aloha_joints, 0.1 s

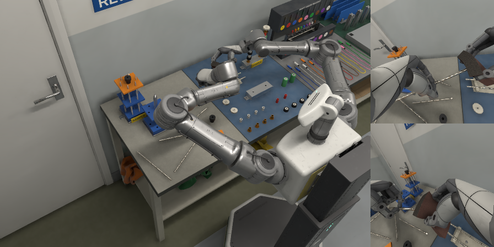R joints 80 57 -62 107 96 -38 59, 661 -3 222, -27 69 -67, 92 40 4, 36, tips 13 19 135, 25 73 136, 7 71 136, -11 78 132. L joints 108 61 -89 131 70 -83 131, 602 100 214, 14 -23 -96, -86 -50 0, 0, tips 18 -43 122, 20 -59 122, 7 -49 68, -11 -47 60. Torso joints 566. Base. Camera -315 826 1362, 52 -34 -78, -54 -84 1
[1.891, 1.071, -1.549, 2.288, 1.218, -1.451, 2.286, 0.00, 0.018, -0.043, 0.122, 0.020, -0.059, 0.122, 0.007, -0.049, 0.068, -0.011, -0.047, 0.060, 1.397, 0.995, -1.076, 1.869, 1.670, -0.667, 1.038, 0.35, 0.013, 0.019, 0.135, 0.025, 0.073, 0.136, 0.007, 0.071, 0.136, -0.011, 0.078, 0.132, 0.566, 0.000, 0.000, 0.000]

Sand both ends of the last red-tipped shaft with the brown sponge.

[1.891, 1.072, -1.549, 2.291, 1.218, -1.453, 2.289, 0.00, 0.020, -0.067, 0.109, 0.025, -0.036, 0.106, 0.007, -0.049, 0.067, -0.011, -0.047, 0.060, 1.412, 0.934, -1.067, 1.770, 1.705, -0.693, 0.976, 0.21, 0.015, 0.028, 0.135, 0.025, 0.069, 0.135, 0.007, 0.068, 0.135, -0.012, 0.076, 0.131, 0.566, 0.000, 0.000, -0.001]
